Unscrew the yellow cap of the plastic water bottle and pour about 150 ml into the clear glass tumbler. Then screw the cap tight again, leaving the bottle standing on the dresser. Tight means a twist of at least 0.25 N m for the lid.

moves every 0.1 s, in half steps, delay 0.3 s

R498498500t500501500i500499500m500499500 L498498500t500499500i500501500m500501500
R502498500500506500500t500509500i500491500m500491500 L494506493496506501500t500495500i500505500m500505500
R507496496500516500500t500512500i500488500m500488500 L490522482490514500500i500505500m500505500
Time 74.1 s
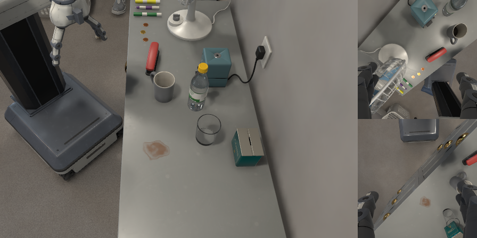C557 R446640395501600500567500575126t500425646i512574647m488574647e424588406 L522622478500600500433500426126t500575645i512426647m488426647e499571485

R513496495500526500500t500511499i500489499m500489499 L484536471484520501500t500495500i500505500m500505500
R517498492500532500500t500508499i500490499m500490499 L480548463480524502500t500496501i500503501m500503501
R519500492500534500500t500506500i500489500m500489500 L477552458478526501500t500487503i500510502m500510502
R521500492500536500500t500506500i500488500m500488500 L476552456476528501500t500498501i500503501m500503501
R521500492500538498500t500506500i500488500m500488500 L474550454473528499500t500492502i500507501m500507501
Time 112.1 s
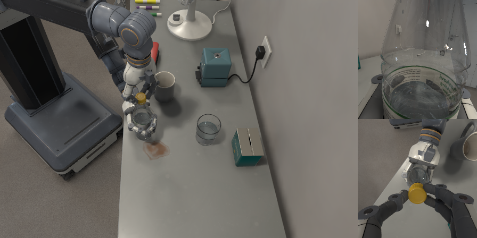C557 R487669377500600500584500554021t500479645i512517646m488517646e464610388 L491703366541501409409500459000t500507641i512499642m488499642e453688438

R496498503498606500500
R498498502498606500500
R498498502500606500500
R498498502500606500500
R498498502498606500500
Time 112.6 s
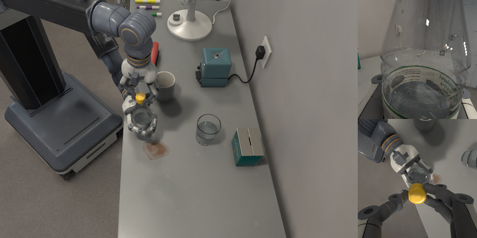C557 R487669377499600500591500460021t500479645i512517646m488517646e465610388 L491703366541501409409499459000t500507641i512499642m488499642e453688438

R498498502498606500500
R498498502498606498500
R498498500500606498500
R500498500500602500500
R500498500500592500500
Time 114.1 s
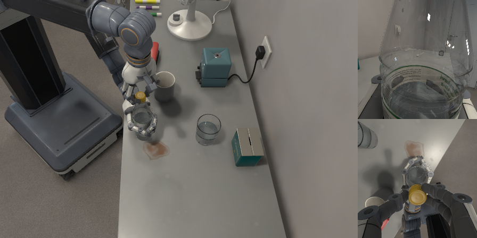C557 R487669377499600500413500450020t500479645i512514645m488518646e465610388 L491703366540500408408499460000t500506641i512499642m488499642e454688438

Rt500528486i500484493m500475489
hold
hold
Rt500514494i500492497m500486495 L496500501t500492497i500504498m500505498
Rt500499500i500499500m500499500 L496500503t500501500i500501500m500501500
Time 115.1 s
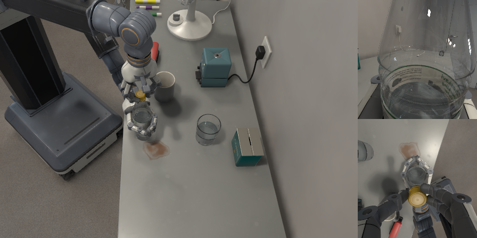C557 R487669378499600500406499465023t500477645i512513645m488521646e465610388 L491703366541500409409499459000t500510642i512498643m488497643e454688438

R498472500i500516501m500510500 L497498505t500534502i500462502m500464502
R498462500i500509501m500505500 L495496507t500541500i500466502m500468502
R498456500i500503501 Lt500527501i500474501m500474501
R498448500 L497496505t500510500
R498444500 L495496507t500500501
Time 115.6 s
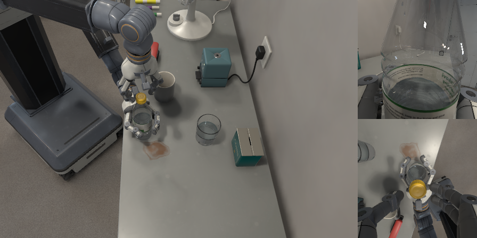C557 R487665378499600500406500466048t500467645i512532646m488533646e465606389 L490704367540500409409500460054t500538645i512466646m488467646e453689440

R498446502 L494496509500502500500
R498452502 L494496511
R498462502 L494496511t500499500
R498472500 L493496514
R498484500 L493496516500502500500
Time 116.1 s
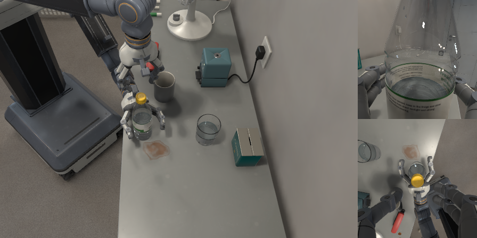C557 R487652378499600500406500466050t500466645i512533647m488533646e465594388 L490703369540500408408500460091t500555645i512447647m488448647e452688442

L493496516
L491496516500502498500
L492496518
L492496518
L492496518500502500500
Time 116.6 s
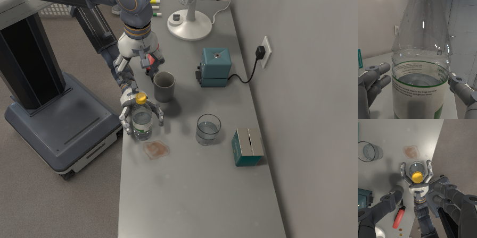C557 R487647378499600500406499466050t500466645i512533647m488533646e465591388 L488703373539500408408500461090t500554645i512447647m488447647e451688445

L491496516
L491496516500502500500
L491492524500502500500
L489486535500504500500
L485476546500508498500
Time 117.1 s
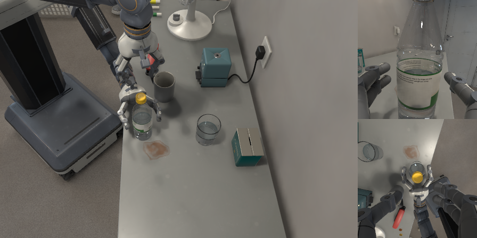C557 R487647378499600500406499466050t500466645i512533647m488533646e465591388 L486703377538500407407500462090t500554645i512447647m488447647e450687449

L482468553500508498500
L483466557500508500500
L485468554500508500500
L487472544500508500500
L490478533500506500500
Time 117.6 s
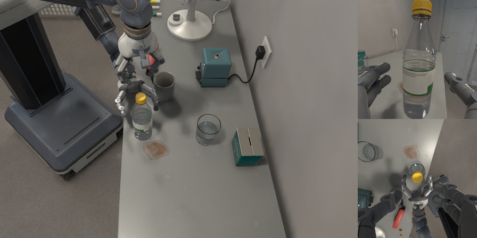C557 R487647378499600500406499466050t500466645i512533647m488533646e465592388 L482697388532500405405501468090t500554645i512447647m488447647e448681462

L494486520
hold
hold
hold
hold
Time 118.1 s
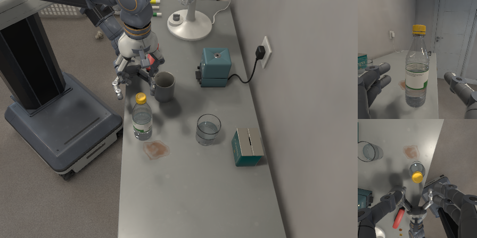C557 R487647378499600500406499466050t500466645i512533647m488533646e465591388 L480692397528500404404500472090t500554645i512447647m488447647e448676469

hold
hold
hold
hold
hold
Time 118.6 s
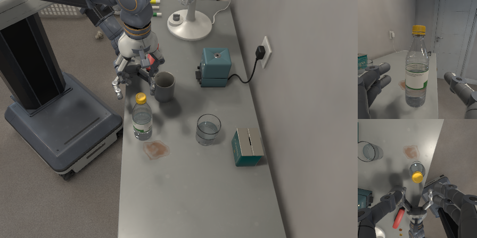C557 R487647378499600500406499466050t500466645i512533647m488533646e465591388 L480692397528500404404500472090t500554645i512447647m488447647e448677469

hold
hold
hold
hold
hold
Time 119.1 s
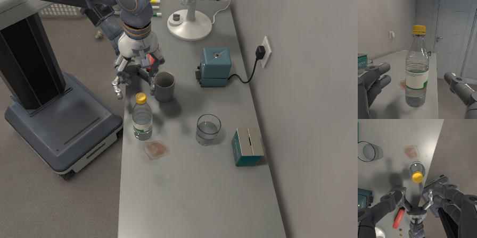C557 R487647378499600500406499466050t500466645i512533647m488533646e465591388 L480692397528500404404500472090t500554645i512447647m488447647e448677469

hold
hold
hold
hold
hold
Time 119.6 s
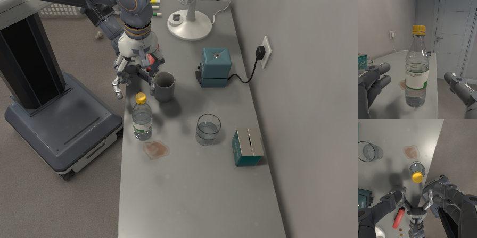C557 R487647378499600500406499466050t500466645i512533647m488533646e465591388 L480692397528500404404500472090t500554645i512447647m488447647e448677469

done
